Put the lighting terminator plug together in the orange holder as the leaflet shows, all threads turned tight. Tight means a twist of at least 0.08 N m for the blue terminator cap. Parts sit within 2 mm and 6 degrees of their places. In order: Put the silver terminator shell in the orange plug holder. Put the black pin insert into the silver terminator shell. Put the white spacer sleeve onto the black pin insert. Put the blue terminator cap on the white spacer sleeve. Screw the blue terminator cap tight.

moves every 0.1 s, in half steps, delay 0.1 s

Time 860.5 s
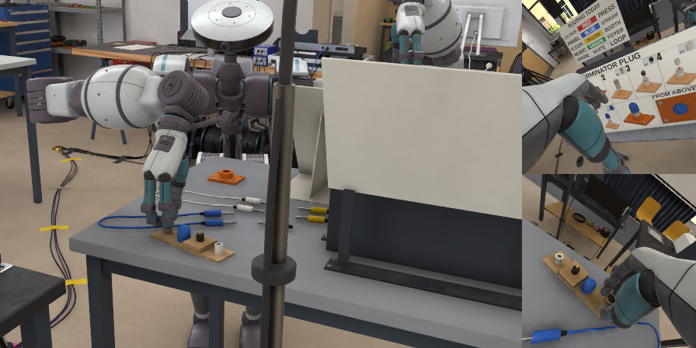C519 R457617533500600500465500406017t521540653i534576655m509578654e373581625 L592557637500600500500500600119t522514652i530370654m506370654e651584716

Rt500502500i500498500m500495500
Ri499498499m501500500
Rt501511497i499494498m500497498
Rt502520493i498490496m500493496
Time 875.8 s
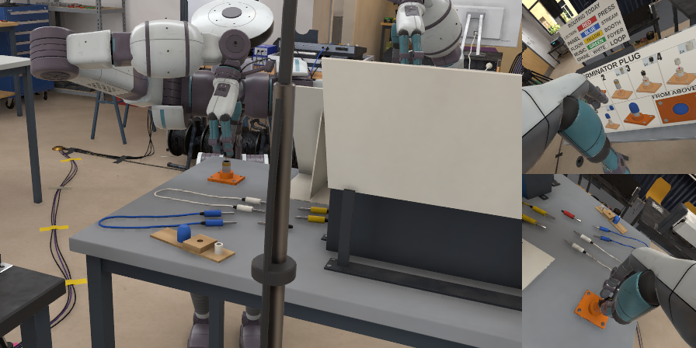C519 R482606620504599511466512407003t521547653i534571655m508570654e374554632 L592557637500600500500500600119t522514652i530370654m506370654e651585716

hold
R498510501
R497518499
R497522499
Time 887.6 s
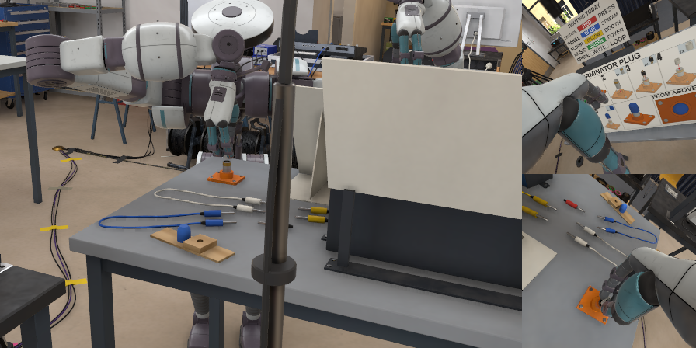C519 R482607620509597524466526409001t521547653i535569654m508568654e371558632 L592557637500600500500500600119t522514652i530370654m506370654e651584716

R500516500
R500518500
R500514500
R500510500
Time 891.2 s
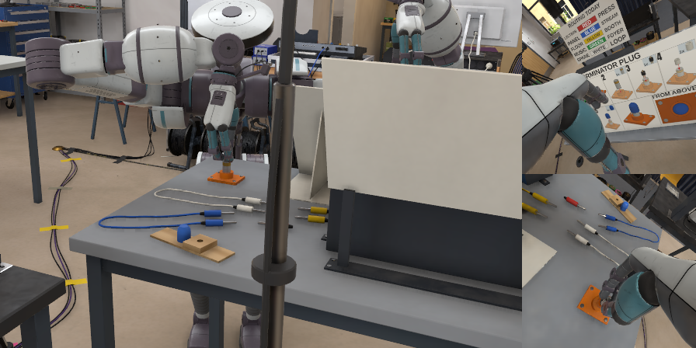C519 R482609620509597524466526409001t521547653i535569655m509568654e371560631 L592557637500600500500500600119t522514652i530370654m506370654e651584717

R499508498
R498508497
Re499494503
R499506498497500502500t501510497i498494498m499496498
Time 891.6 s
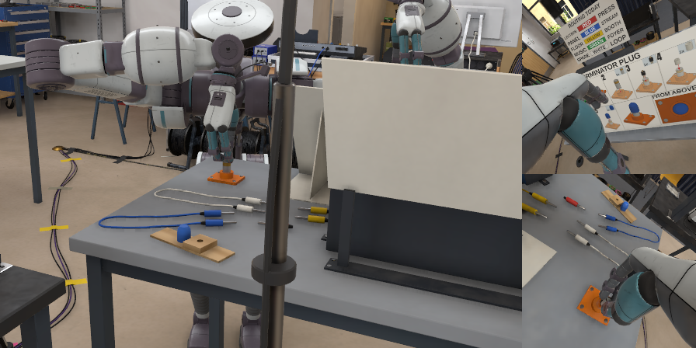C519 R481610620509597524467526409002t521546653i535568655m509568654e371560631 L592557637500600500500500600119t522514652i530370654m506370654e651584717

R499506498492500503500
R501504502486500504500
R502504503481500508500
R503504508475500509500
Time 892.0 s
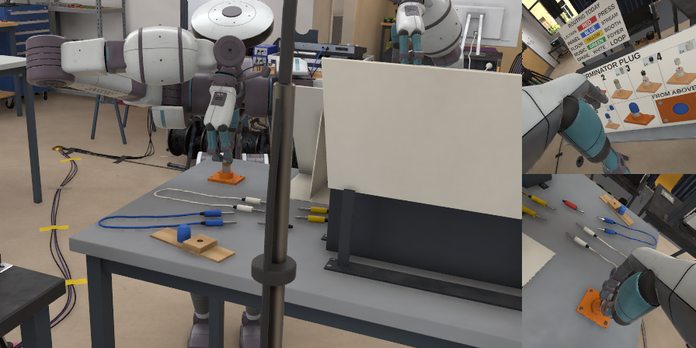C519 R481610619507598518466519408002t521546653i535568655m508567653e371558631 L592557637500600500500500600119t522514652i530370654m506370654e651584717

R504504509473500511500
R504506509479500509500
R503504508486500507500
R501506504492500503500
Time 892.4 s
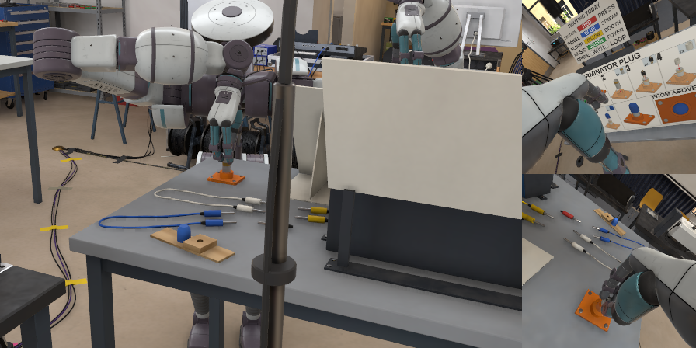C519 R482611620501600503465503406001t521546653i535569655m508567653e376554631 L592557637500600500500500600119t522514652i530370654m506370654e651584716

hold
hold
Rt500508498i498495498m500498500
Rt500503499i499498499m500499500
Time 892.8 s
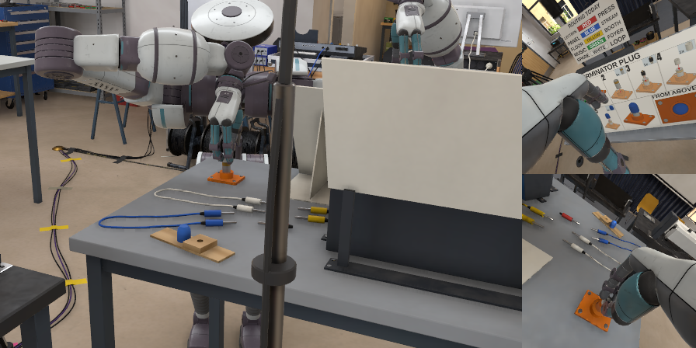C519 R482611621500600500465500406001t522546653i534569655m508567653e377553630 L592557637500600500500500600119t522514652i530370654m506370654e651584717

Rt500499500i500501500m500501500
hold
Ri500501500m500502500
Rt500499500i500501500
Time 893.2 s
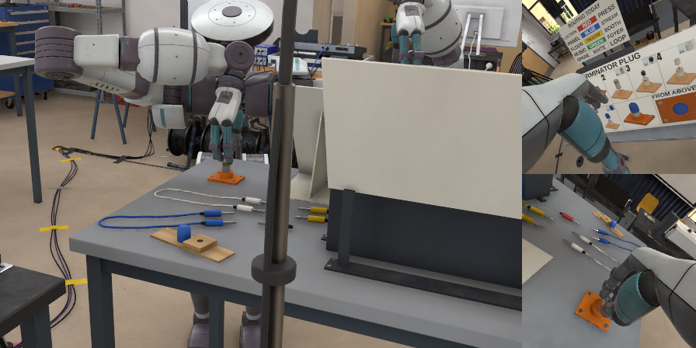C519 R482611621500600500465500406005t522544653i535570655m508567652e377553630 L592557637500600500500500600119t522514652i530370654m506370654e651584717

Rt500497500i500503500m500505501
Rt500493500i500509500m500510502
Rt500492500i500512500m501514503
Rt500495500i499506500m501515504
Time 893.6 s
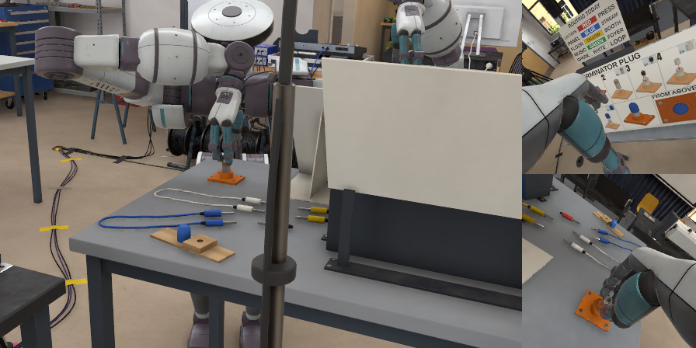C519 R482611621500600500465500406014t522539653i535576655m508571651e377553630 L592557637500600500500500600119t522514652i530370654m506370654e651584717

Rt500499500m502514504
Rm501509503
Ri500499500m500498500
Rm500494499
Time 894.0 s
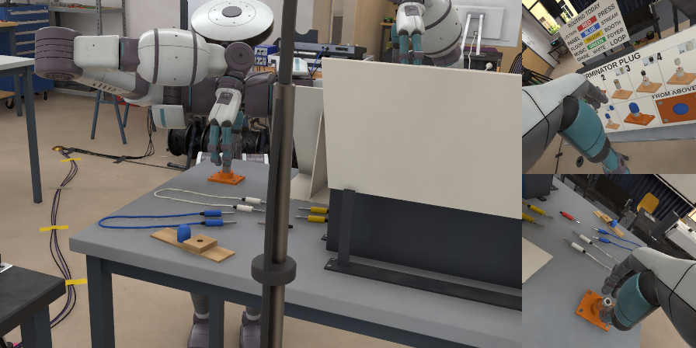C519 R482612621500600500465500406026t522537653i534580655m510585656e377553630 L592557637500600500500500600119t522514652i530370654m506370654e651584717

hold
hold
hold
R499482496t500496500i500503500m500503500
R498462489t500493500i500506500m500507500
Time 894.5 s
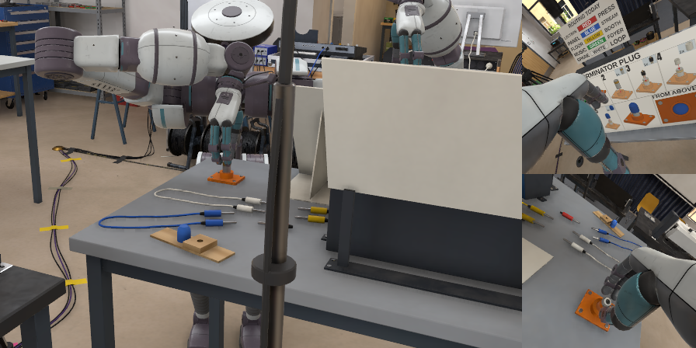C519 R482611621500600500465500406023t522537653i534580655m509580655e377553630 L592557637500600500500500600119t522514652i530370654m506370654e651584717

R495446467500502500500t500490500i500510500m500510500
R490446442500506500500t500491500i500509500m500509500e490482514
R486454413500510500500e491488511
R483464398498514501500e496494505
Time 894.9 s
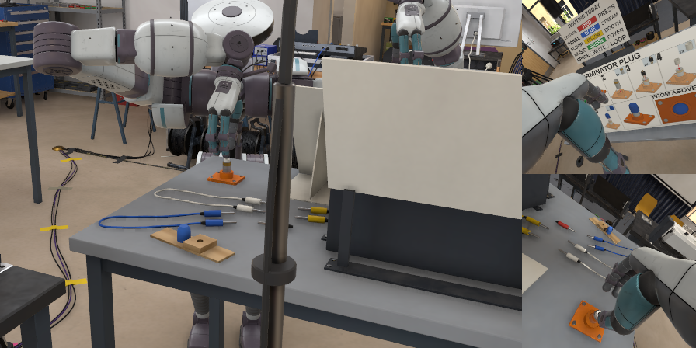C519 R481602615500600500464500407041t521527653i534589655m510589655e376550632 L592557637500600500500500600119t522514652i530370654m506370654e651584717

R479476389498516501500e503504498
R480484386498518501500e506506494
R480490386497518499500e509508492
R480494386497518499500e515506490
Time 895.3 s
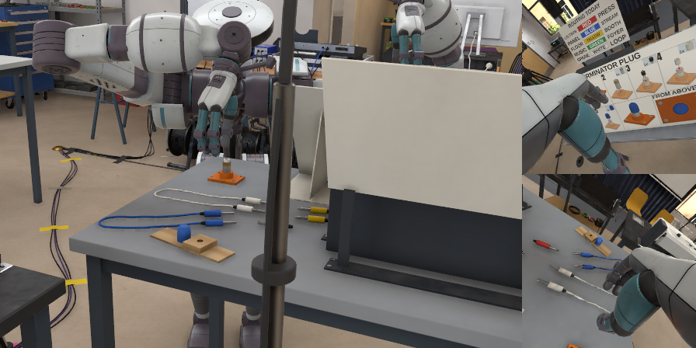C519 R477596594500600501454501411046t521525653i534591655m510591655e376550632 L592557637500600500500500600119t522514652i530370654m506370654e651584716

R480498386497518499500
R480502386497516499500
R480506386498516501500
R480510386498518501500
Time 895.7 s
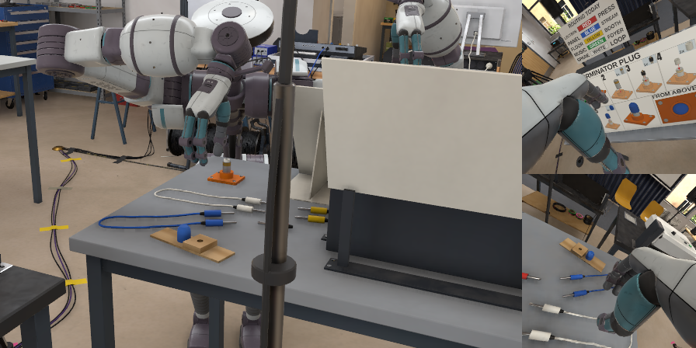C519 R473595568500600501443501418046t521525653i534591655m510591655e381553629 L592557637500600500500500600119t522514652i530370654m506370654e651584716

R481516385496518501500
R482520387496518501500
R482524390496516501500
R482530397497516499500
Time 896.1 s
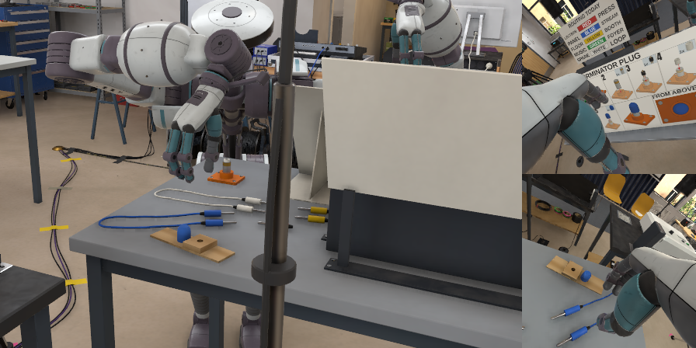C519 R469597549500600501434501425046t521525653i534591655m510591655e387555625 L592557637500600500500500600119t522514652i530370654m506370654e651584716

R483536410496516501500
R488540428497516502500
R492540452497514502500
R497536473497510499500
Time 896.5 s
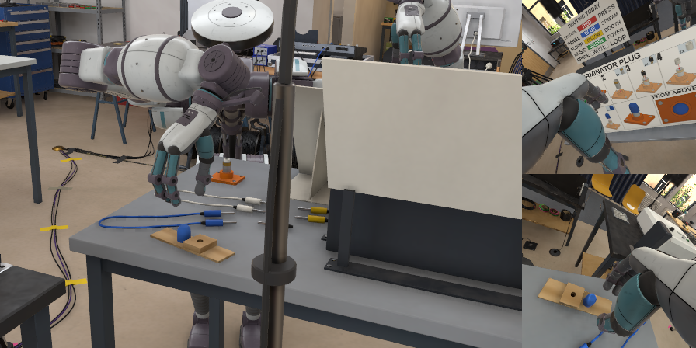C519 R466605529500600501425501433046t521525653i534591655m510591655e398561620 L592557637500600500500500600119t522514652i530370654m506370654e651584716

R501524490497506499500
hold
hold
hold
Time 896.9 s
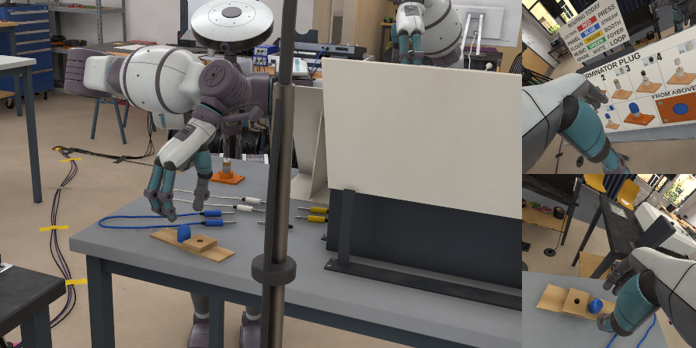C519 R466609527500600500423500436046t521525653i534591655m510591655e399563619 L592557637500600500500500600119t522514652i530370654m506370654e651584716

R503514493t500504500i500495500m500496500
R505530489t500506500i500494500m500495500
R505542489t500503500i500497500m499499500
R504542495t501511498i499494498m499495498
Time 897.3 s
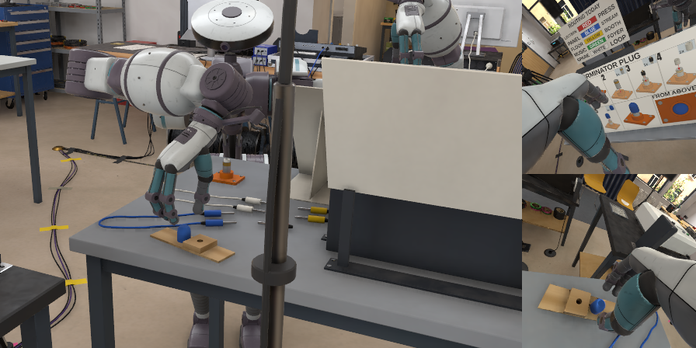C519 R466611526500600500423500436040t521528653i534588655m510588655e400564619 L592557637500600500500500600119t522514652i530370654m506370654e651584716

R500534500t500501500i500499500m500498500
R500524500t500504499i500497499m500497499
R499512498t499496501i500502501m500501501
R500506500
